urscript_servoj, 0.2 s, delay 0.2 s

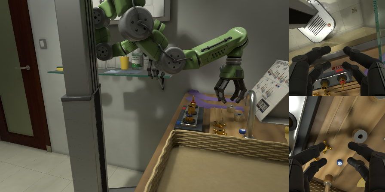R joints -12 12 22 76 121 147 129, 523 -101 122, -3 -1 -100, 100 7 -3, 44, tips 18 -30 147, 18 30 147, -18 30 147, -18 -30 147. L joints -10 -60 56 122 75 -165 -50, 244 170 190, 0 0 -100, 70 71 0, 24, tips 18 20 147, 18 -20 147, -18 -20 147, -18 20 147. Torso joints 838. Base. Camera 92 -827 345, 8 96 -26, 100 -8 -1
servoj([-0.2171, 0.2176, 0.3821, 1.3296, 2.1070, 2.5602, 2.2596]) # right
rq_move(166) # right
set_thumb([0.018, -0.030, 0.147]) # right
set_index([0.018, 0.030, 0.147]) # right
set_middle([-0.018, 0.030, 0.147]) # right
set_ring([-0.018, -0.030, 0.147]) # right
servoj([-0.1748, -1.0449, 0.9772, 2.1326, 1.3068, -2.8767, -0.8690]) # left
rq_move(207) # left
set_thumb([0.018, 0.020, 0.147]) # left
set_index([0.018, -0.020, 0.147]) # left
set_middle([-0.018, -0.020, 0.147]) # left
set_ring([-0.018, 0.020, 0.147]) # left
set_torso([0.838])
set_base([0.000, 0.000, 0.0000])

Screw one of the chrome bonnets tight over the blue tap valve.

servoj([-0.2213, 0.5325, 0.1232, 1.0647, 2.4020, 2.1373, 2.4129]) # right
rq_move(165) # right
set_index([0.018, 0.029, 0.146]) # right
set_ring([-0.018, -0.030, 0.146]) # right
servoj([-0.1756, -1.0477, 0.9749, 2.1374, 1.3066, -2.8755, -0.8689]) # left
rq_move(206) # left
